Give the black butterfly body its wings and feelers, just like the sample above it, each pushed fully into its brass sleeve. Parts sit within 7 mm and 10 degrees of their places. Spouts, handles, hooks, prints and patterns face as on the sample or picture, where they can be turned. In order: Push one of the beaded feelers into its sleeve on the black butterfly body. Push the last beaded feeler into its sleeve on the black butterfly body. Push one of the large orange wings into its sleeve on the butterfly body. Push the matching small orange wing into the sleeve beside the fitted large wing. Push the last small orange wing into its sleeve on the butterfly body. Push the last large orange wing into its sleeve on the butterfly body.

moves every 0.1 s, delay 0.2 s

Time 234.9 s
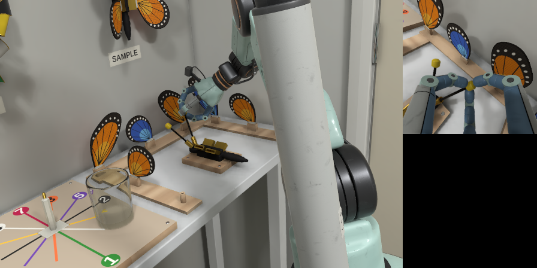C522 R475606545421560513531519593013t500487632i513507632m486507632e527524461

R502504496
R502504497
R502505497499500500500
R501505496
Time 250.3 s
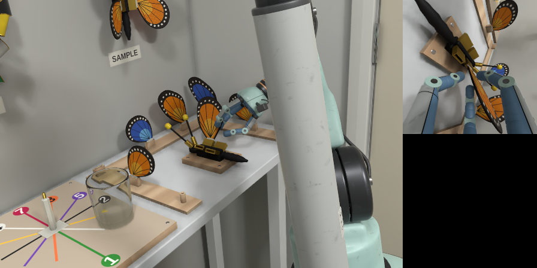C522 R508613527419556481443434549026t500480647i519511647m482510647e542530468

R502486474490514500500
R489485474490515501500
R480487477490515501500
R474489481490515501500
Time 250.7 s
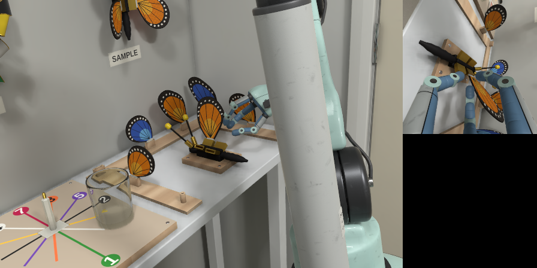C522 R509607516416554492456442568026t500479646i518511646m482511647e542518457

R470490483490515502500
R468491485490515502500
R467493486490516502500
R467493486490516502500
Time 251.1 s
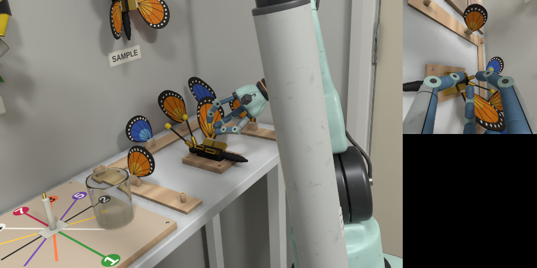C522 R497603509415552503475453585026t500479646i518511646m482511647e535510445

R468493486490515502500
R468493486490515502500
R470492486490515502500
R470490485490515502500
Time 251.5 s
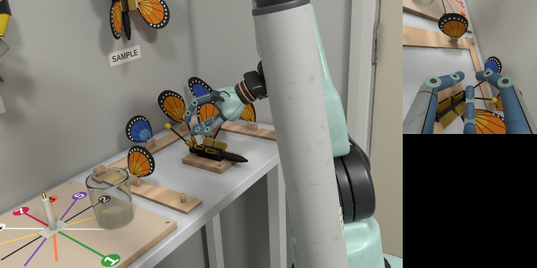C522 R482600503416551516498467594026t500479646i518511646m482511647e529505434

R469489483490516503500
R469489483491516503500
R470489483491515502500
R470490483490515502500
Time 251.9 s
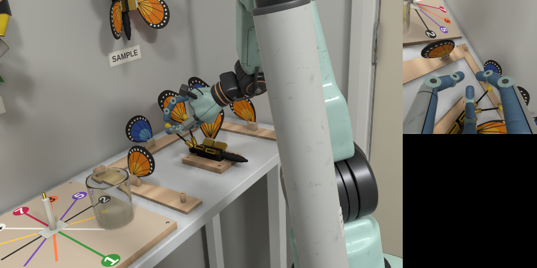C522 R469596496419551528522481596026t500479646i518511646m482511647e525500419

R469493484490515503500
R469499485490515502500
R471507486490514501500
R477515488490512501500
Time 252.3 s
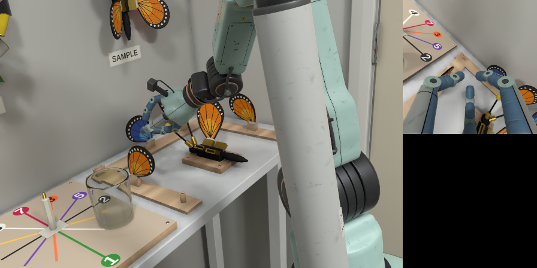C522 R456593490425554538544497590026t500479646i518511646m482511647e525498409

R483520491492509500500
R491514495495504499500
R497505498
R500500500500500500500
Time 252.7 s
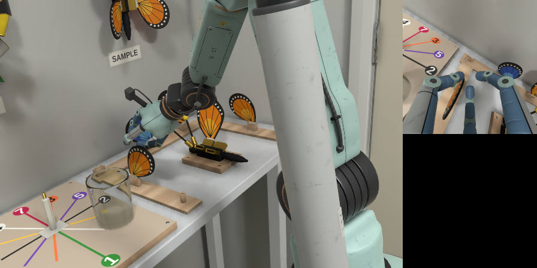C522 R448600486431559541555507583026t500479646i518511646m482511647e523498410

hold
R500500500
hold
R500502500
R500508501
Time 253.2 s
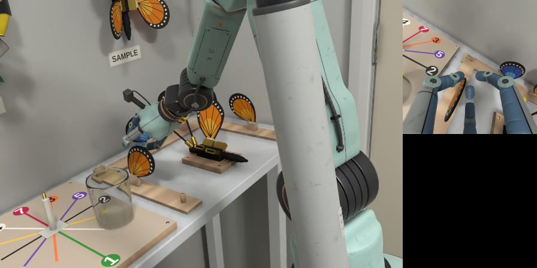C522 R448600486431559541555507583026t500479646i518511646m482511647e523498410

R499516501500500501500t500505500i496498500m504497500
R498523501
R498527501t500505500i496498500m504497500
R499525501t500505500i496497500m505497500
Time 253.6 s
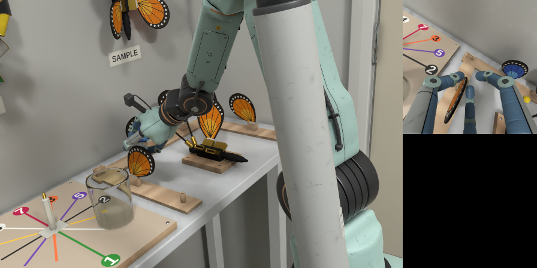C522 R448605486430559541555507583022t500482647i517510646m483510647e519500415

R499518501t500505500i496497500m505498500
R499510500t500505500i496497500m505497500
R499503499t500505500i496497500m505497500
Rt500501500i496498500m505497500
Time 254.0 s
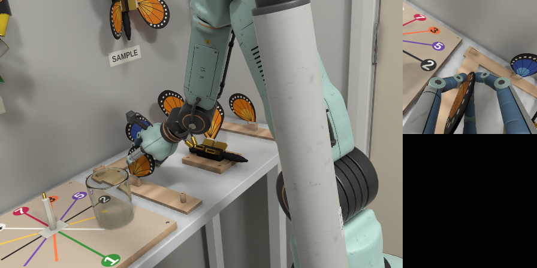C522 R447614486430559541555507583011t500488647i512507647m489507647e514503421

Ri495497500m500500499
Rt500505497i495497497m506496496
Rt500513493i489493492m513491491
R500500499t500519489i483489486m520487486
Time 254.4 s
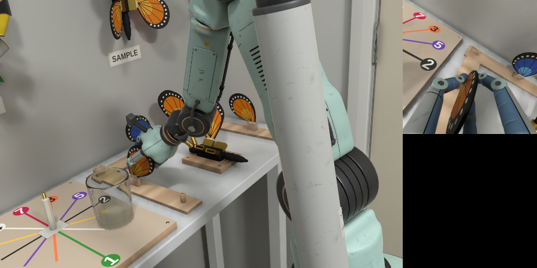C522 R447614486430559541555507583005t500488647i508505647m492506647e514503421

R500499499t500520489i482488486m519487486
R500492500t500519489i481488486m518487486
R500485499t500518490m519487485
R501480499i482488486
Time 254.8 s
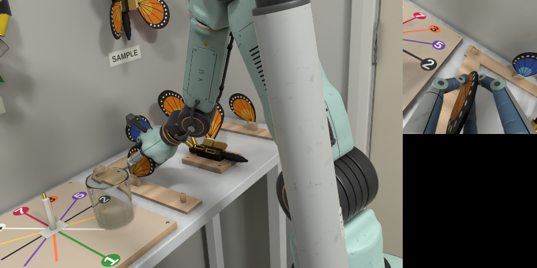C522 R447614486431559541555507583000t500491646i506505645m495505645e515503420

R501480499
R501487500
R500495501
hold
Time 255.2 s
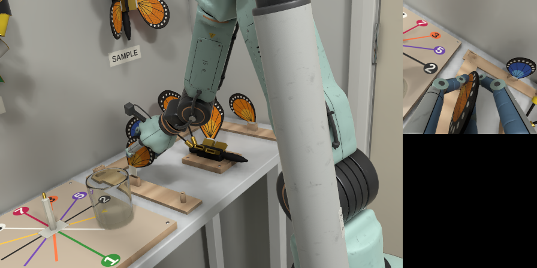C522 R447606485430559541555507583000t500491646i506505645m495505645e519500415

hold
R510497506497500504500
R522494513493501508500
R535497519489501509500
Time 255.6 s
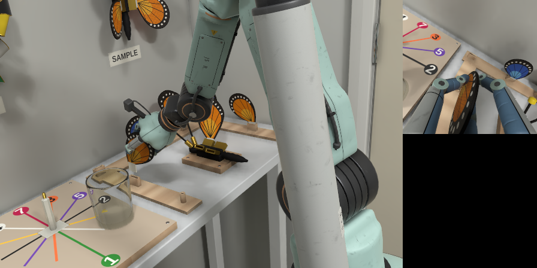C522 R448605486430558541555508583000t500491646i506505645m495505645e520500415

R543501524487500510500
R546501527486500510500
R546500527486501510500
R546498528485500510500
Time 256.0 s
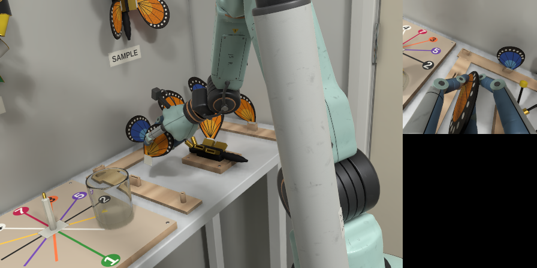C522 R463604495422554532553530579000t500491646i506505645m495505645e523502424

R547497528485500510500
R547497527485500510500
R545497524485499510500
R546499523485499509500
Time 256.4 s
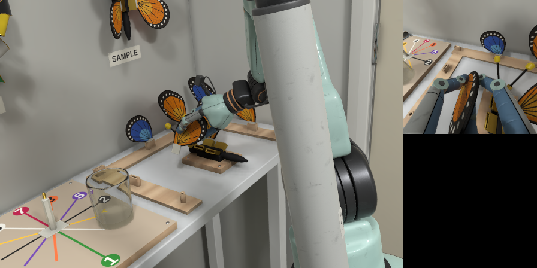C522 R484603507414547521547555569000t500491646i506505645m495505645e531507440

R548501524485500509500
R548504526486500509500
R544508527488500508500
R535516528488500507500
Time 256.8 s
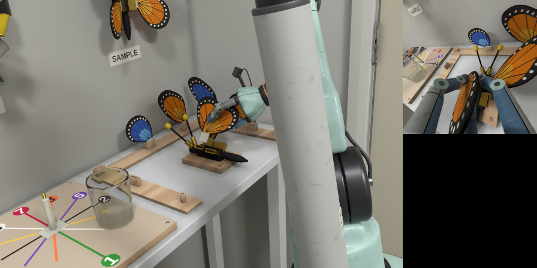C522 R504602517408538511537575555000t500491646i506505645m495505645e543517455

R522522527488499506500
R505523521491499505500
R492518513494499504500
R490510505
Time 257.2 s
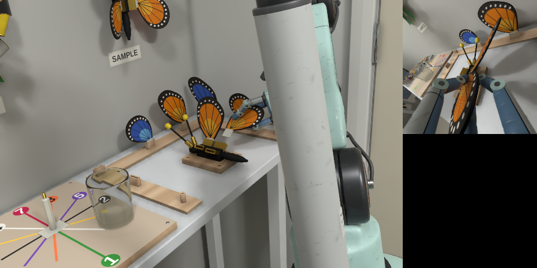C522 R517609528404529503528587540000t500491646i506505645m495505645e552533469

hold
hold
hold
R499501500
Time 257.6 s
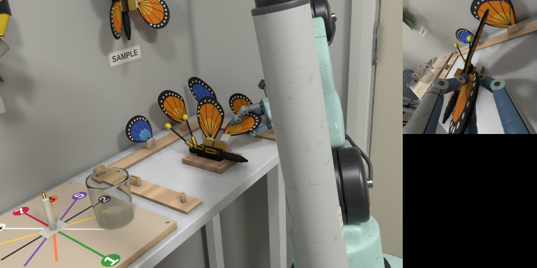C522 R514613530404527501525589537000t500491646i506505645m495505645e552536471

R499501498500501500500
R498502497
R497502496
R496503495
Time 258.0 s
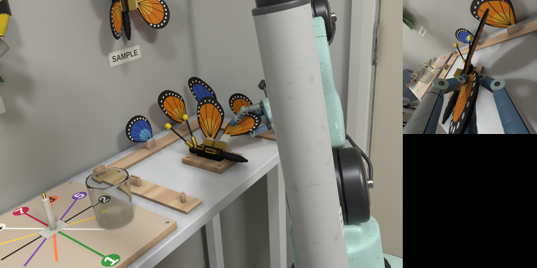C522 R514613530404527502526589537000t500491646i506505645m495505645e551535471

R496504495
R496504495
R496504495
R495504494
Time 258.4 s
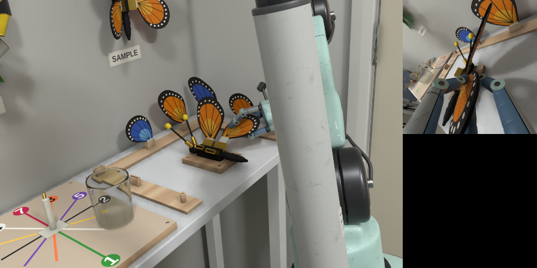C522 R513615528404527502526589537000t500491646i506505645m495505645e551535471

R494505494499499500500
R494505494
R495505494
hold
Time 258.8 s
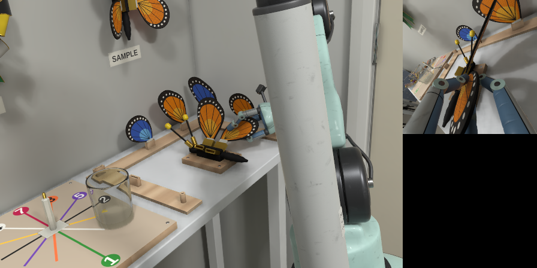C522 R511616526404527502525590537000t500491646i506505645m496505645e550535471

R497502497500500500500
hold
hold
R499501500t500513493i486491490m514490490
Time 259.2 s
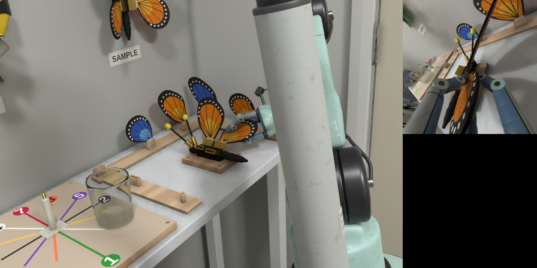C522 R511617525404526502525589537000t500491646i506505645m496505645e550534471

R501499502500500500500t500505498i495497497m505496497
Rt500499500i501500500m499500500
R501500501t500497500i503501500m498501500
R501501501t500495500i504502500m496502500
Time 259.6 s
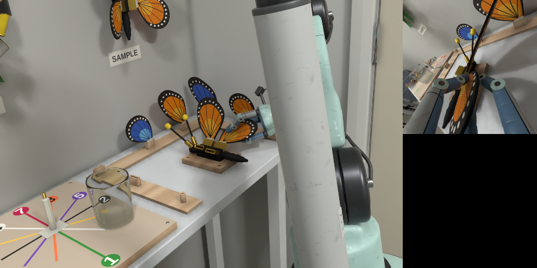C522 R511616526404526502525590537002t500490647i507506645m495506646e550535471

R502501500t500489499i508504500m489505500
R509500496i508504501m487505501
R518498492501500499500t500494500i507503501m491503501
R526496488502500498500
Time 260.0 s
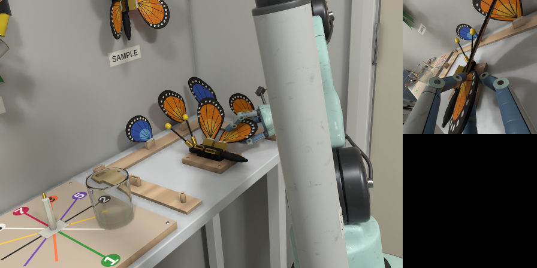C522 R513617525404526502525589537019t500480646i514509645m487509646e551535471

R532495485502501498500
R534495484502501498500
R534495485502500497500
R530492490503501493500i501500500
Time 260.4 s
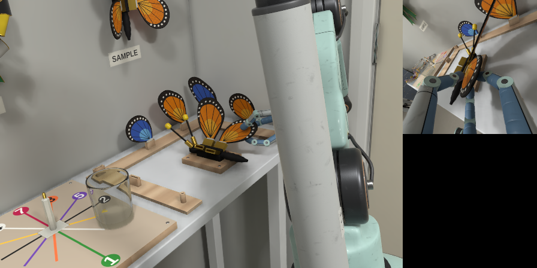C522 R526615519404529504528587539025t500479647i517510646m482511646e558531467

R525488497505501489500
R517484504507501487500
R512482510508500485500
R506484515508499484500
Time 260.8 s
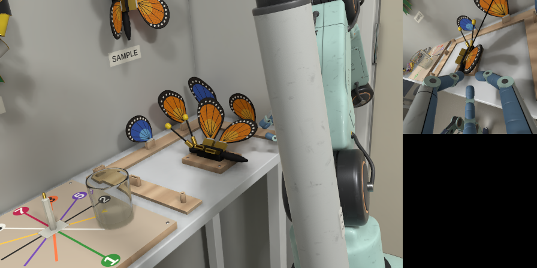C522 R537610518409542508541579545026t500479647i518510646m482511646e560524460

R502486520509498484500
R498489523508497484500
R495491526508496484500
R494495527508496485500
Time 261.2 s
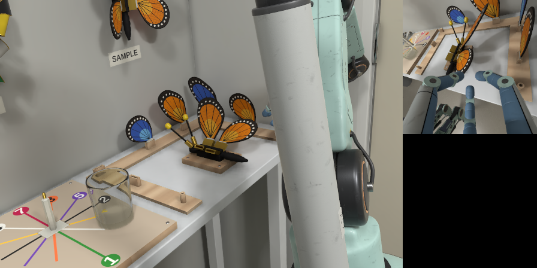C522 R539605526422561512556561555026t500479647i518510646m482511646e554518455

R495497529508496484500
R495499530508495484500
R496499530508495485500
R498499529508495485500
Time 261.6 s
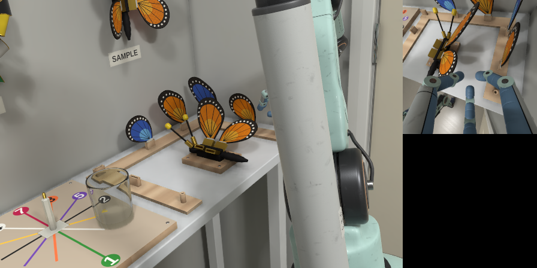C522 R537604538437576515564540566026t500479647i518510646m482511646e549518456

R499498529509496485500
R498498530510496485500
R496500529509496486500
R492503526507496489500
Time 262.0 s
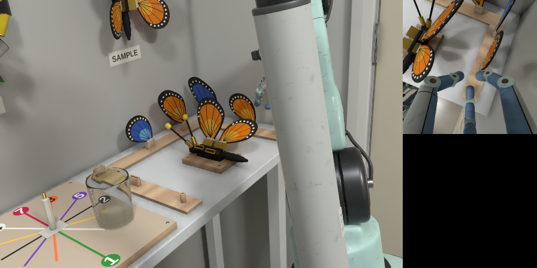C522 R537603551454586521565516574026t500479647i518510646m482511646e544520459

R490506521506496491500
R493505512
R498501504502500498500
R501500500
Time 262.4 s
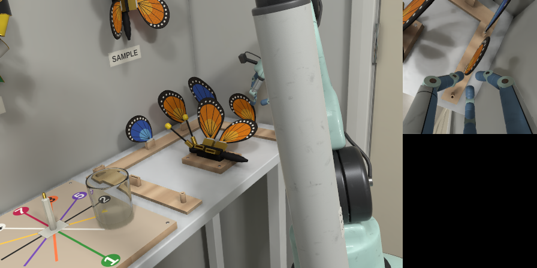C522 R533605561464590526562502578026t500479647i518510646m482510646e541524462

R500500499500500500500
hold
hold
R495505503
